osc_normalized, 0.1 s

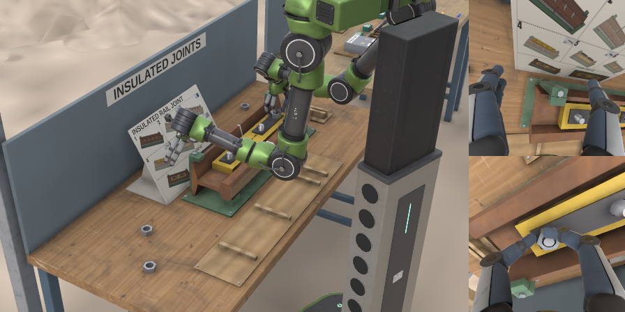R 609 -176 143, 0 0 -100, 0 100 0, 27, tips 0 -25 142, 12 3 138, -12 34 147. L 542 343 209, 47 -1 -88, 41 -88 23, 126, tips 0 75 145, 12 -74 146, -12 -73 147. Base. Camera -1095 1422 1415, 66 -53 -54, -63 -78 0

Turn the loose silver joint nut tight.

[0.005, 0.002, 0.023, 0.001, 0.000, 0.062, 0.23, 0.000, 0.007, 0.001, 0.000, 0.016, 0.004, 0.000, -0.009, -0.002, 0.000, 0.000, 0.000, 0.000, 0.000, 0.000, -1.00, 0.000, 0.000, 0.000, 0.000, 0.000, 0.000, 0.000, 0.000, 0.000, -0.003, -0.001, -0.001]
